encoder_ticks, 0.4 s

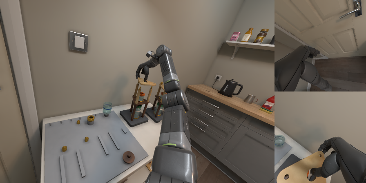R joints -8 101 72 45 72 -96 -18, 365 -763 313, 0 1 -100, 91 -42 0, 54, tips 18 8 125, 21 78 126, 3 77 126, -10 40 66, -22 40 59. L joints 123 16 -53 77 64 -115 50, 569 79 382, 0 0 -100, -100 0 0, 96, tips 15 12 123, 21 -106 124, 4 -106 125, -13 -107 122, -28 -104 102. Torso joints 130. Base. Head -68 17. Camera 162 -90 497, 27 -89 -38, -90 -37 23
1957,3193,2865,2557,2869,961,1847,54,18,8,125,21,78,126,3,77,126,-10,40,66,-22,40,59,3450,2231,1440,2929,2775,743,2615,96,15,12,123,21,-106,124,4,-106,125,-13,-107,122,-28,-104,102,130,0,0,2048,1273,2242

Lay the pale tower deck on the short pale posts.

1950,3182,2858,2575,2864,977,1866,39,18,29,124,20,67,125,4,66,124,-10,40,66,-22,40,59,3449,2232,1440,2930,2775,743,2615,96,15,12,123,21,-106,124,4,-106,125,-13,-107,122,-28,-104,102,131,0,0,2048,1275,2242
